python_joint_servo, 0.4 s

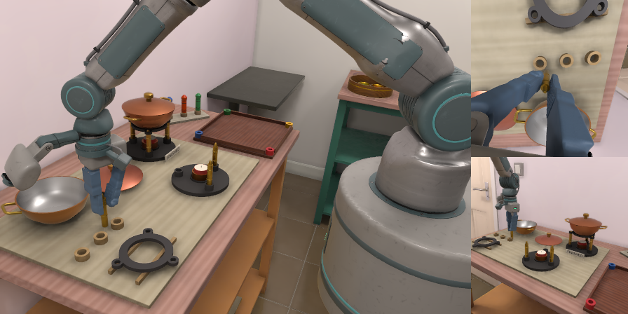R joints -28 53 86 0 41 39, 586 298 65, 0 0 -100, 18 98 0, 13. Torso joints 252. Camera 11 726 550, 45 -77 -46, -84 -54 8
arm.servo_j([-0.491, 0.925, 1.493, 0.003, 0.717, 0.673])
arm.gripper.move(0.013)
torso.move(0.252)

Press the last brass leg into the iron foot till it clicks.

arm.servo_j([-0.492, 0.915, 1.496, 0.002, 0.724, 0.673])
arm.gripper.move(0.000)
